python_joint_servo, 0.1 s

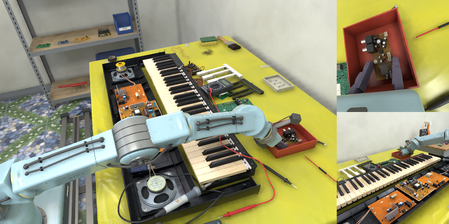R joints 11 70 32 43 -60 35 -160, 902 -13 793, 70 -3 -71, -7 -100 -3, 45. Torso joints 376. Base. Camera 443 -508 1403, 16 78 -60, 96 -26 -9
arm.servo_j([0.185, 1.226, 0.560, 0.749, -1.050, 0.619, -2.789])
arm.gripper.move(0.045)
torso.move(0.376)
base.move(0.000, 0.000, 0.000)

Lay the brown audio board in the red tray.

arm.gripper.move(0.042)
